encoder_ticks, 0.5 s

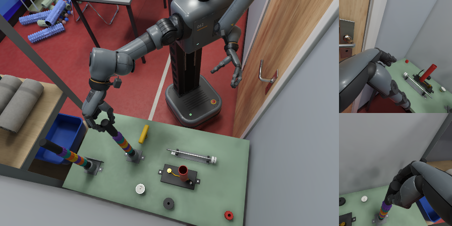R joints -8 80 50 106 51 -108 78, 402 -645 419, 36 4 -93, 13 -99 0, 22, tips 17 26 124, 25 66 125, 6 64 125, -14 43 56. L joints 151 35 -113 144 -146 58 33, 381 -99 265, 24 -83 -50, -97 -26 -3, 96, tips 17 13 122, 29 -106 123, 6 -107 125, -18 -107 121. Torso joints 581. Base. Camera 787 -549 1051, -43 16 -89, 49 87 -8
1955,2954,2612,3260,2630,824,2936,22,17,26,124,25,66,125,6,64,125,-14,43,56,3764,2450,768,3684,388,2713,2420,96,17,13,122,29,-106,123,6,-107,125,-18,-107,121,581,0,0,2048

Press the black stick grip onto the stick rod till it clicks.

1952,2946,2611,3267,2625,825,2937,7,21,55,113,24,50,120,6,51,119,-13,43,56,3764,2450,768,3684,388,2713,2420,96,17,13,122,29,-106,124,6,-107,125,-18,-107,121,581,0,0,2048
